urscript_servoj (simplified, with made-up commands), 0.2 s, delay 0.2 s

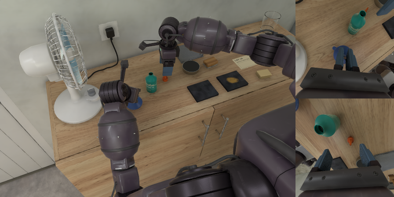R joints 83 18 -53 61 -111 92 -21, 718 47 97, -6 10 -99, 96 -26 -8, 76. L joints 30 20 6 114 42 -91 158, 632 226 96, 49 -44 -75, -67 -74 0, 10. Torso joints 188. Camera 76 340 745, 60 -19 -77, -36 -93 -5
right: servoj([1.4545, 0.3225, -0.9301, 1.0677, -1.9450, 1.6092, -0.3727])
right: rq_move(49)
left: servoj([0.5305, 0.3484, 0.0972, 1.9897, 0.7283, -1.5819, 2.7507])
left: rq_move(228)
set_torso([0.188])

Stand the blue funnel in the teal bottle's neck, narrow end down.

right: servoj([1.3586, 0.3601, -0.7904, 1.2064, -1.7937, 1.5862, -0.2784])
right: rq_move(0)
left: servoj([0.4644, 0.3165, 0.2141, 2.0641, 0.9578, -1.4894, 2.6014])
left: rq_move(230)
